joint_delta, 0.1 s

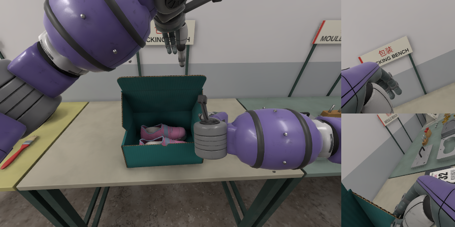R joints 111 38 -99 118 -163 96 3, 605 -118 196, 85 33 -41, 31 -94 -13, 0, tips 15 39 124, 19 52 124, 4 53 124, -13 52 121. L joints 119 13 -58 91 38 -95 69, 613 -29 400, 37 -18 -91, -93 -12 -35, 50, tips 15 -14 124, 21 -79 126, 4 -79 125, -12 -80 121. Torso joints 433. Base. Head 0 33. Camera 174 0 486, 84 0 -55, 0 -100 0

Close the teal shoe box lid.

R500502501501500497502501t503530485i500486493m501493498r501495498 L504457464422498560462501t500500500r500500500 B500500500
